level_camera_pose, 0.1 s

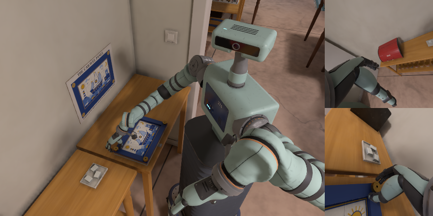R -252 1048 761, 0 100 0, -91 0 -41, 36, tips 13 15 105, 18 63 105, 4 64 105. L 68 517 217, 0 100 0, 95 0 31, 81, tips 13 10 103, 18 -89 104, 3 -90 105. Base. Camera 1092, 0 70 72, 100 0 0
R437762440500600500409500459036t500500500i500500500m500500500 L517629304500600500595500531081t500500500i500500500m500500500 B500500500

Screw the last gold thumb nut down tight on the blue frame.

R437762440500600500409500459033t500503500i500498500m500498500
